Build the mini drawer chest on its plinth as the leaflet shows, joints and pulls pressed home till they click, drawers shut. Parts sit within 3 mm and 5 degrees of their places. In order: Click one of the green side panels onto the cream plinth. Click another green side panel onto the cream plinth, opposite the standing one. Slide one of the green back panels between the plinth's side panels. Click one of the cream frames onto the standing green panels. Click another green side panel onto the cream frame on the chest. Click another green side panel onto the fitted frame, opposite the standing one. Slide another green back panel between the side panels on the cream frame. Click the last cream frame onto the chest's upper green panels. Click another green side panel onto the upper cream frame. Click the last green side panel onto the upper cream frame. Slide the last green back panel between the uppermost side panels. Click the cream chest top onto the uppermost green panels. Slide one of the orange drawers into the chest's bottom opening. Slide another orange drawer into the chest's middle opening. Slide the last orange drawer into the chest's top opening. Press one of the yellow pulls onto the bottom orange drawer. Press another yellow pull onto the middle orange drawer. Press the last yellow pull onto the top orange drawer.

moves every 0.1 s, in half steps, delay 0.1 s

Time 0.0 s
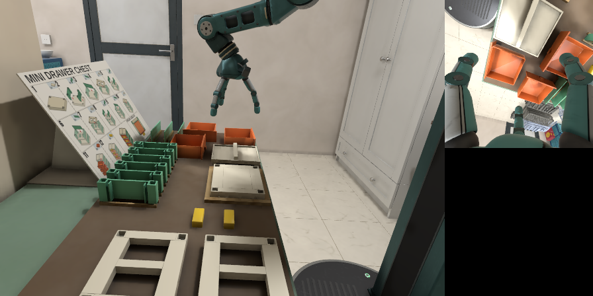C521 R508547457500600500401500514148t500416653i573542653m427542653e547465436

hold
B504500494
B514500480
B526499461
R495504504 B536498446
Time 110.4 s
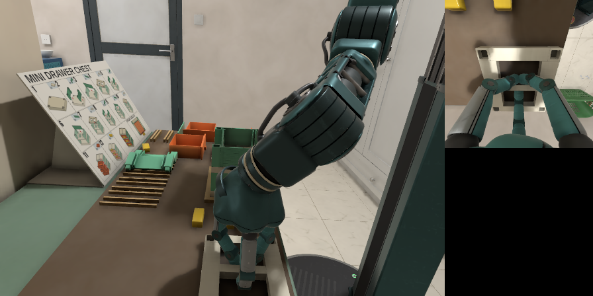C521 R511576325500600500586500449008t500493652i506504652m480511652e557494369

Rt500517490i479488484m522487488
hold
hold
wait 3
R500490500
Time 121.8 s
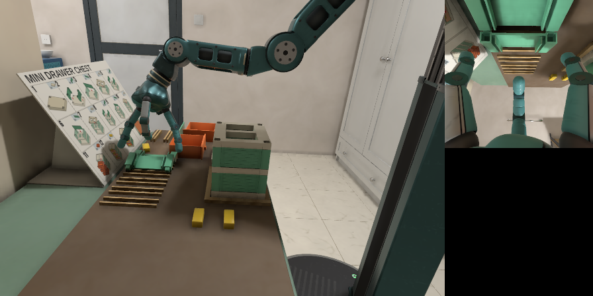C521 R455558402498581441586472458110t500410651i574543652m512493630e537503424

R499522502
R499530502497500501500
R499536502
R500534500
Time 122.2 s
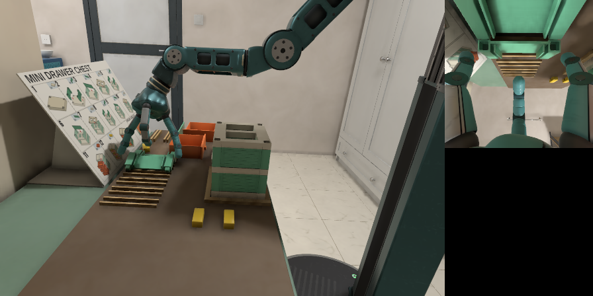C521 R454563402499579439586470459110t500410651i574543652m512493630e536502425

R502522501
hold
hold
R500500500
hold
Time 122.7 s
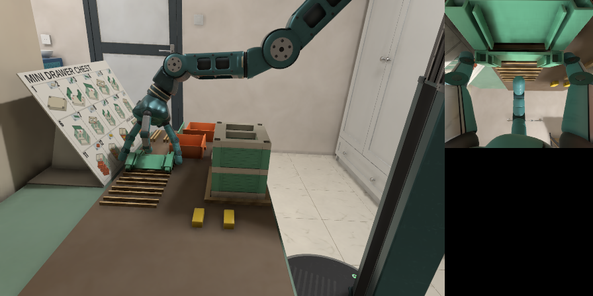C521 R454567402498579439586470459110t500410651i574543652m512493630e535501425

Rt500507501i497498500
Rt500509501i495497501
Rt500511501i495497501
Rt500509501i494497501
Ri494497501
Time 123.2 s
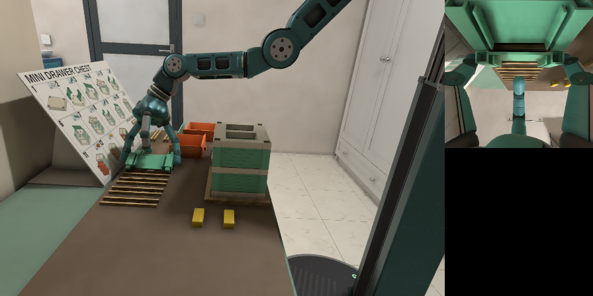C521 R454567402498579439586470459100t500419652i570540653m512493630e535501425

Rt500504501i494496501
Rt500502501i492496501
Rt500500501i491495501
Rt500500501
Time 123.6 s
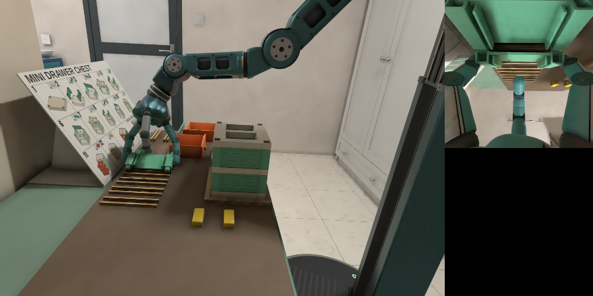C521 R454567402498579439586470459096t500422652i567539652m512493630e535501425

Rt500501501
Rt500504501
hold
hold
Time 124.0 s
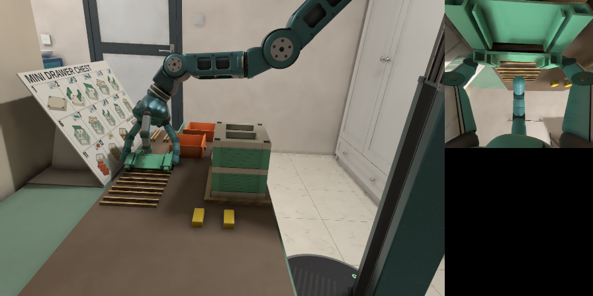C521 R454567402498579439586470459097t500418652i565537652m512493630e535501425

hold
R500488500
R500476500
R500470500
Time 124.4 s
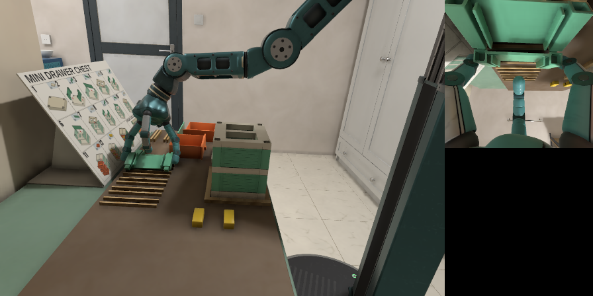C521 R454566402498579439586470459096t500419652i565538652m512493630e535501425

R500472500
R500482500
hold
hold
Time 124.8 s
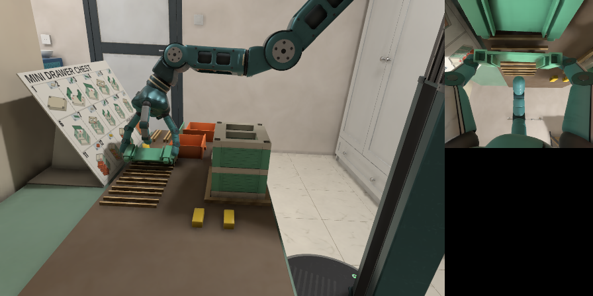C521 R454561402498580439586471459096t500419652i565538652m512493630e536502425

hold
hold
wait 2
R502482501503500499500
R504462500507500500500
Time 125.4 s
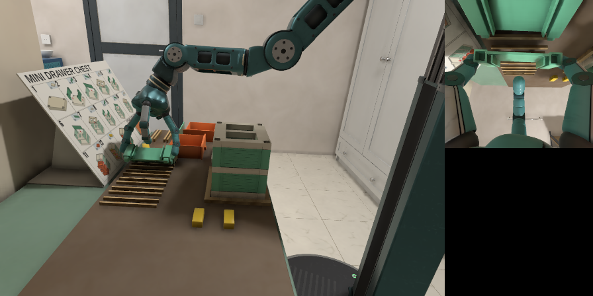C521 R454561402498580439586470459096t500419652i565538652m512493630e536502425

R513450498513498501500
R521446496519498499500
R531440495526498499500
R538434494531500499500
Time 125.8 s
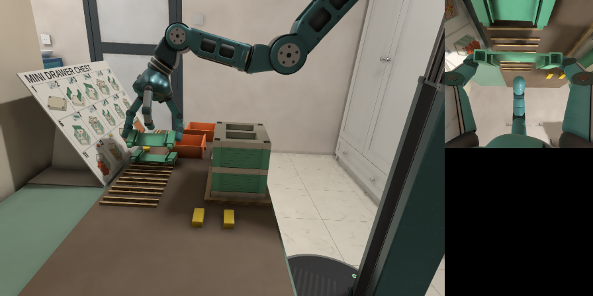C521 R458550402499586449586475456096t500419652i565538652m512493630e539504423

R546432492537498500500
R555432492544498500500
R567440492548498497500
R577452491549498498500
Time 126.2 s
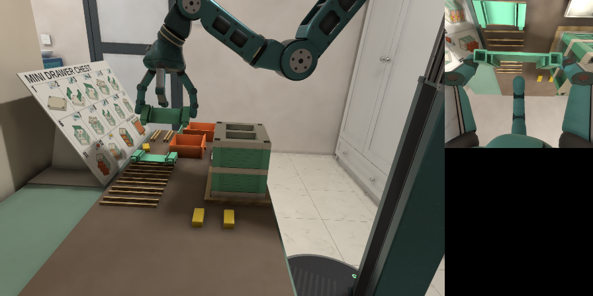C521 R468536401498597475586489451096t500419652i565538652m512493630e543507416

R582470489551498499500
R587482490552498498500
R591494490550498497500
R591504490549498498500
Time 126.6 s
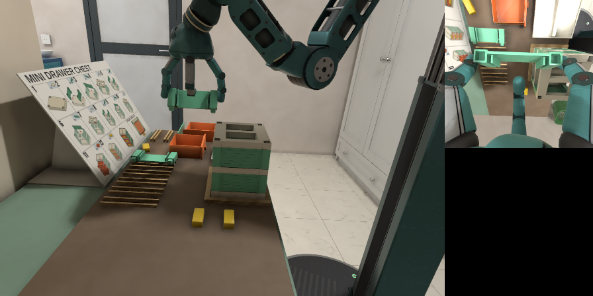C521 R485530400499599511587507451096t500419652i565538652m511493630e551510407

R590512492547498499500
R587518492542498499500
R582522494534498497500
R569526496527500497500
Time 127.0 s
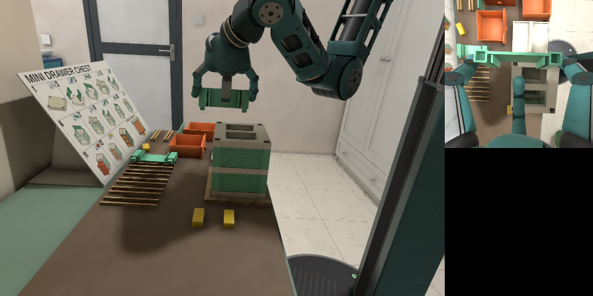C521 R504532399499591542587521456096t500419652i565538652m511493630e564515403

R543532497519500499500
R522534499510500499500
R507524500
R500508500501500498500
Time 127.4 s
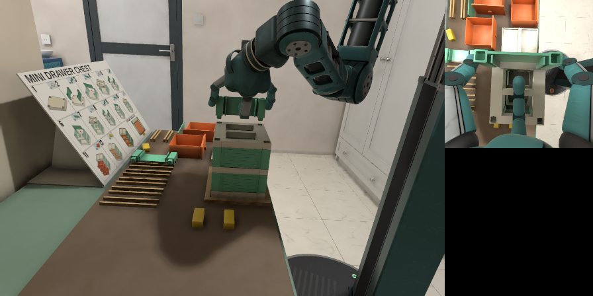C521 R513538398499585552587526459096t500419652i565538652m511493630e572517405

R498500499
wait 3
R500500500
hold
hold
R502504501504500500500
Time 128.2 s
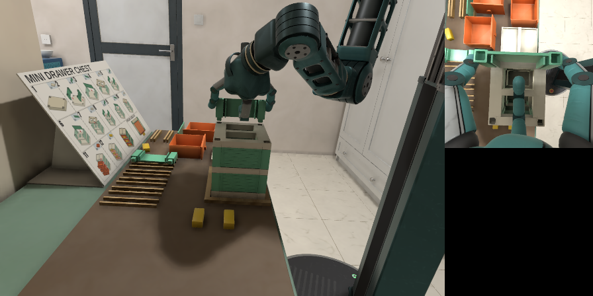C521 R512539398500585552588525459096t500419652i565538652m511493630e572517405

R502508501506500501500
R502508501
R500506500502500501500
R500508500
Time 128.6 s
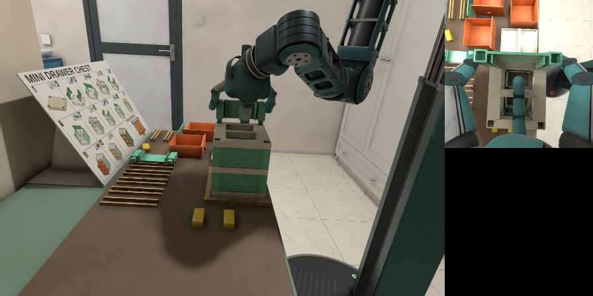C521 R513540398499584555587527460096t500419652i565538652m511493630e572517405

R500510500
R500512500
R500510500
R500508500
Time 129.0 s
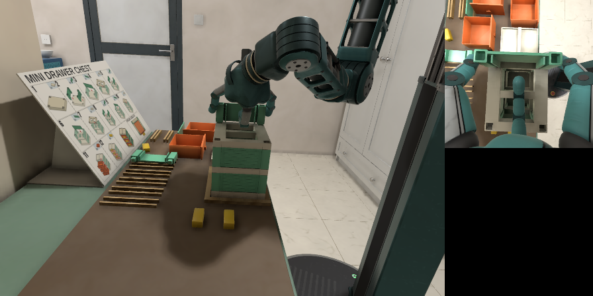C521 R513542398499584555587527460096t500419652i565538652m511493630e573517405

R500506500
hold
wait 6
Rt500500502i502501501
Rt500505504i500500502
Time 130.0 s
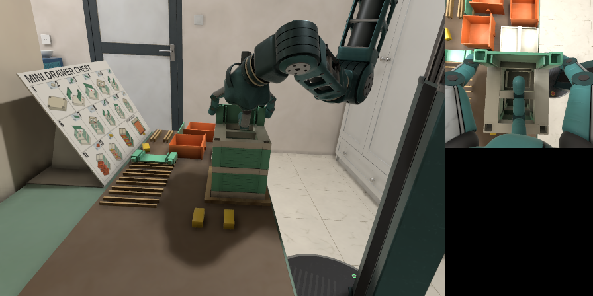C521 R513543398499584555587527460097t500419652i565538652m511493630e573517405

Rt500507504i498499502
Rt500503502i499499502
Rt500496500i500500502
Rt500491497i502501501
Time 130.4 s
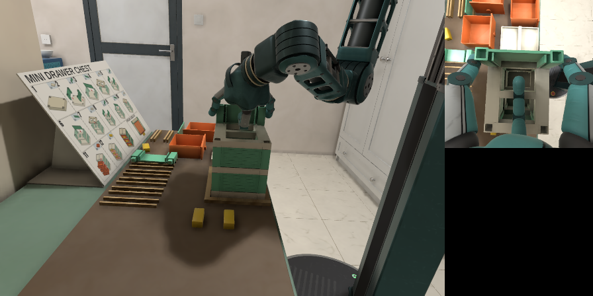C521 R512543398499584555587527460098t500420655i568539654m511493630e573517405

Rt500483492i504502499
Rt500485492i503501498
Rt500495497
Rt500503502
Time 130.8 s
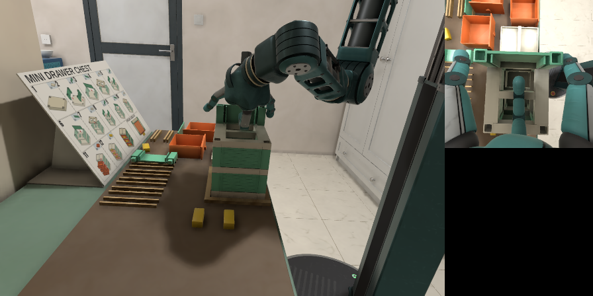C521 R513543398499584555587527460112t500403647i571541653m511493630e573517405

Rt500505503
hold
R500496500t500502501
R502476501
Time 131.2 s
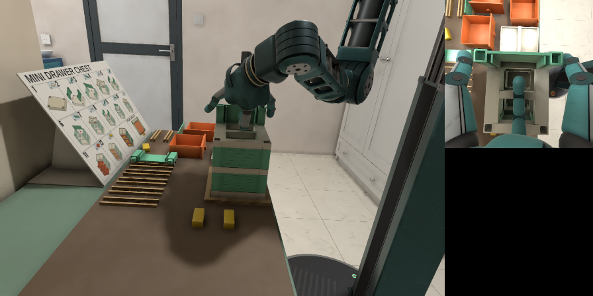C521 R513543398499584555587527460109t500407650i571541653m511493630e573517405

R500454500
R500446500
R500450500
R500468500
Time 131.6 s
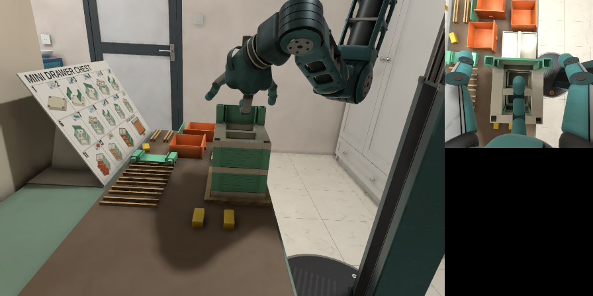C521 R513534398499584555587527460108t500408650i571541653m511493630e571517404

R500488500
hold
hold
hold
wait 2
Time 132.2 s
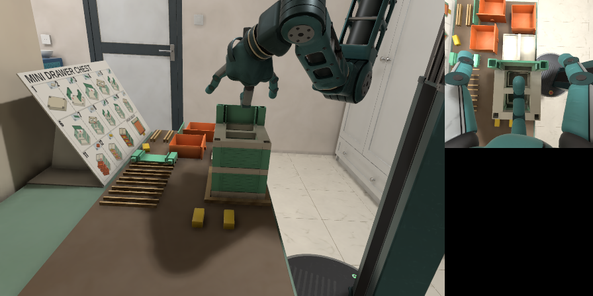C521 R513532398499584555587527460108t500408650i571541653m511493630e570516403

R500496500
R500484500e498482499
R500470500e498468499
R500468500e500464500
R500478500e500476500
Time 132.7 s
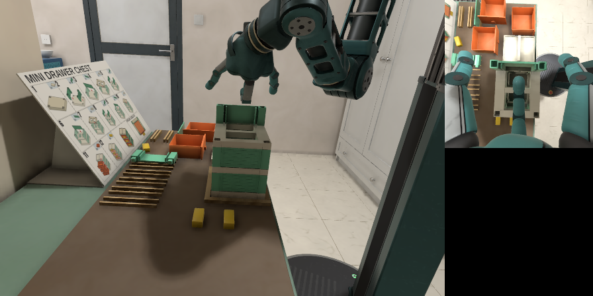C521 R513529398499584555587527460108t500408650i571541653m511493630e570513402

hold
hold
hold
hold
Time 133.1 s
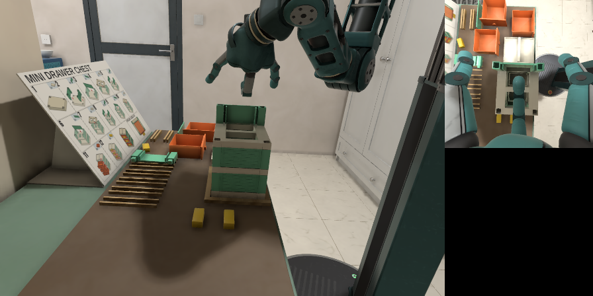C521 R513525398499584555587527460108t500408650i571541653m511493630e570510403

R499498513489502498500t500509502i498499500m483510516
R500496528475502499500t500515502i493496500m471517522
R500496539457502498500t500518501i490494500m475515518
R499496546445502499500t500517500i490494499
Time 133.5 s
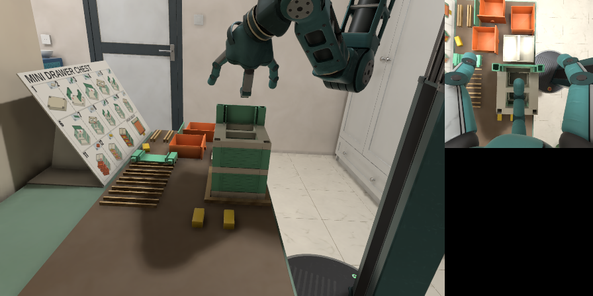C521 R513525401500588548587523457093t500417652i568539653m498501644e571511405

R498496547443504499500t500517500i490494500
R499500541447504500500t500517500i490494500m498501501
R499512525462502501500t500517500i489494500
R498522511478500501500t500513500i490494500
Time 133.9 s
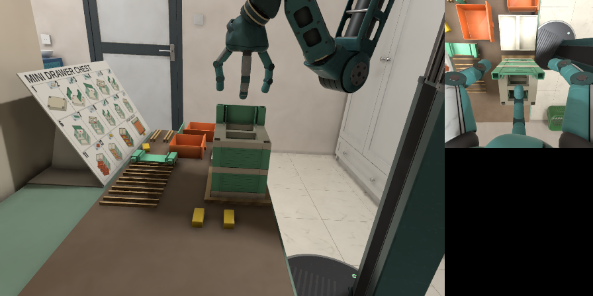C521 R513525409501600509586504449078t500440652i555532653m483510652e573512414

R501518503491500499500t500512500i490494500
Rt500512500i489494500
R500500500500500500500t500512500i490494500
R500500500t500512500i490494500
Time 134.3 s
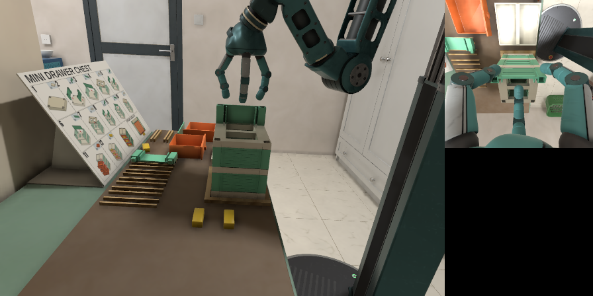C521 R513528410500600499586499449060t500455653i544525652m483510652e576513417

Rt500512500i490494500
Rt500512500i490494500
Rt500511500i489494500
Rt500505500i489494500
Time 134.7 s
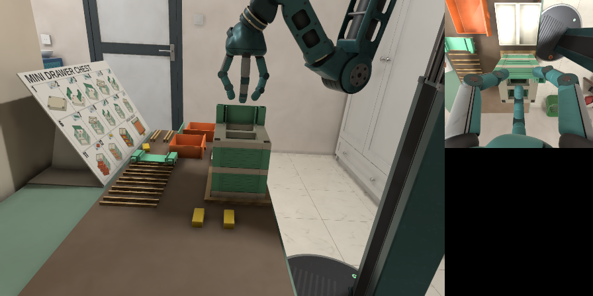C521 R513528410500600499586499449037t500473653i530517653m483510652e576513417

Ri498499500m501499500
Rt500507498i494496497m508495497
Rt500502500i497498500m499500500
hold
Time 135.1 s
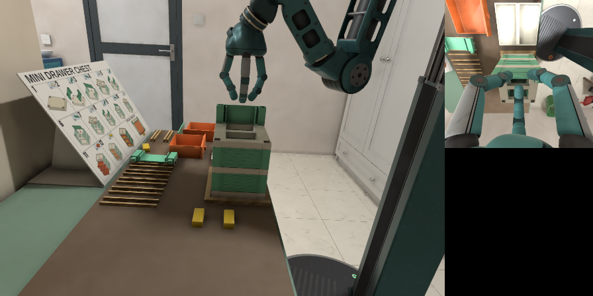C521 R513528410500600499586499449025t500480652i522512652m485509652e576513417

Ri498499501
Ri498499500m498501501
hold
R500502500
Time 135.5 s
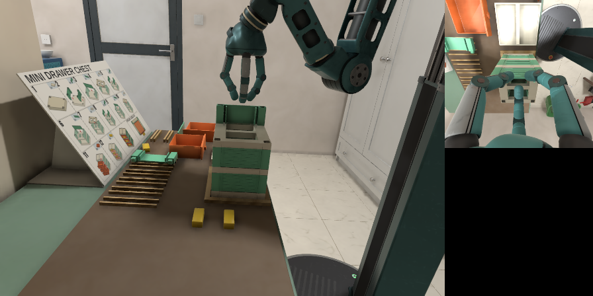C521 R513528410500600499586499449023t500481653i518510652m483510652e576513417

R498510499
R498522499502500501500
R498532499
R500538500
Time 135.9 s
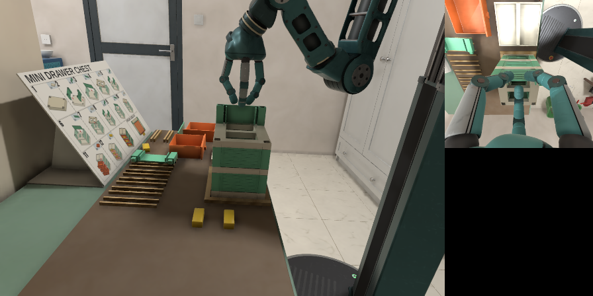C521 R512531410500600500586500449023t500481653i517510652m482510653e577513418

R500528500
R500510500
hold
hold
Rt500505500i496498500m505497500
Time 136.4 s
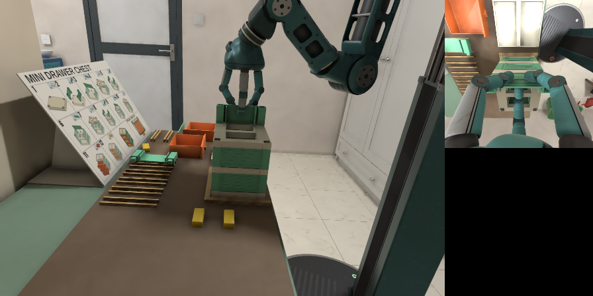C521 R512536410500600500586500449023t500481653i517510652m482510653e580514419

hold
Rt500505500i496498500m505497500
Rt500505500i496498500m505497500
Rt500505500i496498500m505497500
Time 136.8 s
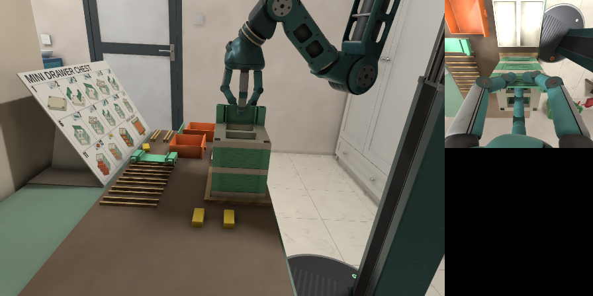C521 R512536410500600500586500449013t500486653i514508652m487507653e580514419

Rt500505500i496498500m505497500
Rt500506499i496497500m501499499
Rt500507499i495497500
Rt500506497i494497497m509495495
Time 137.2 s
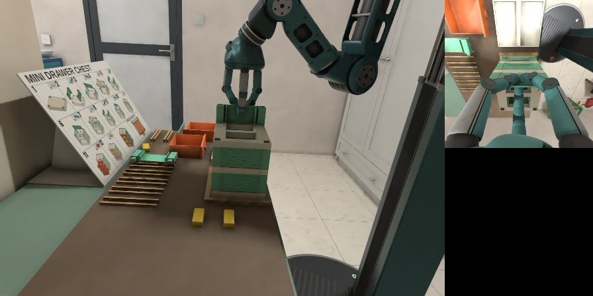C521 R512536410500600500586500449005t500491653i509505653m489507654e580514419

Rt500514491i484491488m522487486
Rt500522484i474485477m532481475
Rt500524483i472484475m534480472
hold
